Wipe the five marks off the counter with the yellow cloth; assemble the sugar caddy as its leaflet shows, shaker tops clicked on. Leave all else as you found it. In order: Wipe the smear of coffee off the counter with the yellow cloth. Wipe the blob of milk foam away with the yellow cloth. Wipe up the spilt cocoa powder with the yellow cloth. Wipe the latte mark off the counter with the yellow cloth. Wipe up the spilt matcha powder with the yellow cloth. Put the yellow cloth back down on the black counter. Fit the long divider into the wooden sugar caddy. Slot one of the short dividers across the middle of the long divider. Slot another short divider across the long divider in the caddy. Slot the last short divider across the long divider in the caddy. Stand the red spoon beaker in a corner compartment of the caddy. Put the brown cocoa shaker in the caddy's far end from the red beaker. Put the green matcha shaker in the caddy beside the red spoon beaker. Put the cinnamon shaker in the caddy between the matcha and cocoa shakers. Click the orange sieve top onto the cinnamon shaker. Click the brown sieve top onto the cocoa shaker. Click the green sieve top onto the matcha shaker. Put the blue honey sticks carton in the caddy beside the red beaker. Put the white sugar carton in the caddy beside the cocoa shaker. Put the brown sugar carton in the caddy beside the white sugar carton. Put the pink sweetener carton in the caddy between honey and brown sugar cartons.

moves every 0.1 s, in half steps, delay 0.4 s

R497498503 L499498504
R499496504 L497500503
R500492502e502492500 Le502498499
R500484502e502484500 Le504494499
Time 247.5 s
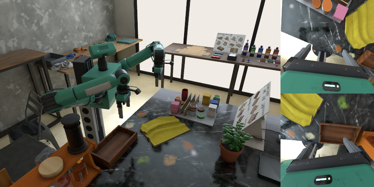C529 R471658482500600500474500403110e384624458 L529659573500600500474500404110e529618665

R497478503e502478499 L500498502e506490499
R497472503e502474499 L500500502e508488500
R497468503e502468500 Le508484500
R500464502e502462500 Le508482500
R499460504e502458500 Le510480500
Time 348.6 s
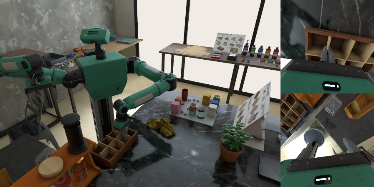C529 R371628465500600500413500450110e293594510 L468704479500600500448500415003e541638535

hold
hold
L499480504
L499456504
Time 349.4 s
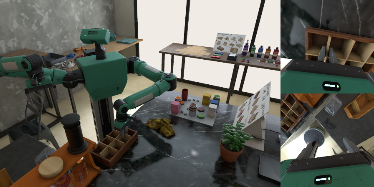C529 R371628465500600500413500450110e293594510 L467703479500600500448500415015e541638535

L579488581500494500500e570486575
L580494584500494500500
L581494582502494500500
L580496584502496500500
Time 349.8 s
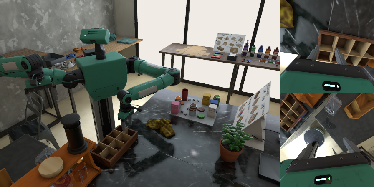C529 R371628465500600500413501450110e293594510 L475691487500600500450500413064e548631541

L580496584500496498500
L582496584500494498500
L582494584502494500500
L583494582502494500500e539500617
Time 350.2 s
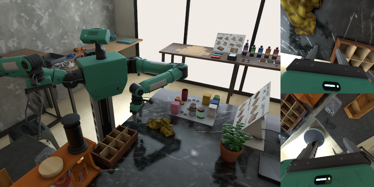C529 R371628465500600500413501450110e293595510 L492690504500600500453500412064e563629559

L581494582500494500500e535498626
L580494584500494500500
L580496584
L580496584502496499500
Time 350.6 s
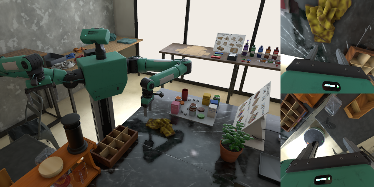C529 R371628465500600500413501450110e293595510 L509689521500600500456500410064e575630581

L579494581500494500500
L579494581500494500500
L581494582500494500500
L579494581
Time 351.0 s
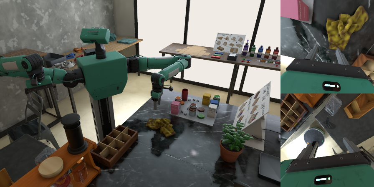C529 R371628465500600500413500450110e293594510 L525688538500600500460500409064e581631609

L579496581500494498500
L579496581500494498500
L579494581500494500500
L579492581500494500500e453516591
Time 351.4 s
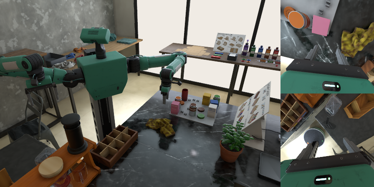C529 R371628465500600500413500450110e293594510 L542687554500600499464499407064e579634637

Re502502500 L579494581e452522579
L579494579500494500500
L579494579500494500500
L579498581502494499500
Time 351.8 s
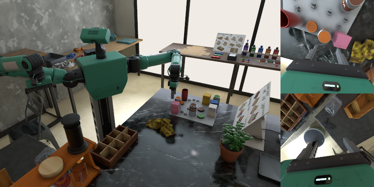C529 R371628465500600500413500450110e293594510 L559686571500600499467499406064e570636661

L569500572500496498500e463514540
L554502556500496498500
L534502537
L514502518
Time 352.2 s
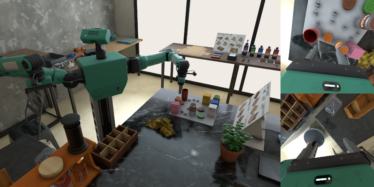C529 R371628465500600500413500450110e293594510 L576685588499600500471499404064e559640677

L503498505
L498498500500500500500
hold
hold
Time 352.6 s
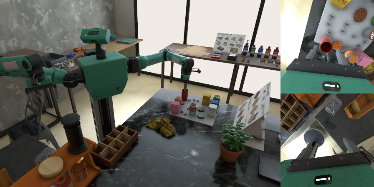C529 R371628465500600500413500450110e293594510 L586686598500600500473500404064e553642684

hold
hold
L496498499
hold
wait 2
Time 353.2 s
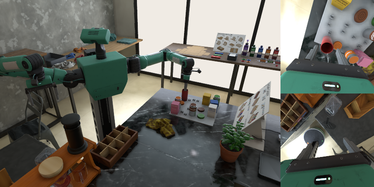C529 R371628465500600500413500450110e293594510 L586686598500600500473500404064e553642684

L497522503
L497544505
L497550503
L498542501
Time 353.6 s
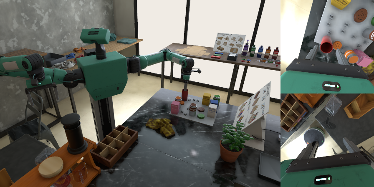C529 R371628465500600500413500450110e293594510 L586686598500600500473500404064e553642684

L498524501
L498508501
hold
L500498502500500500482
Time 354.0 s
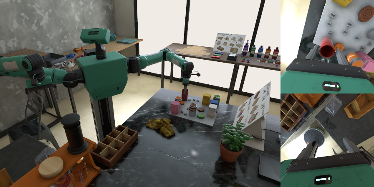C529 R371628465500600500413500450110e293594510 L585694598500600500473500404064e553641685

hold
hold
hold
hold
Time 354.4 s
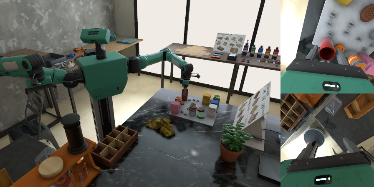C529 R371628465500600500413500450110e293594510 L585697598500600500473500404064e552641685

L498498501500500500496
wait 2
L498470501
L496442499e502506499
L486416488e511510488
L476406473
L458412455500502500500
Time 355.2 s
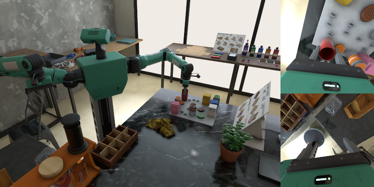C529 R371628465500600500413500450110e293594510 L585696599500600500473500404049e552641685

L443428439500504500500
L435444429500504500500
L430456423500504500500
L427474420500504500500
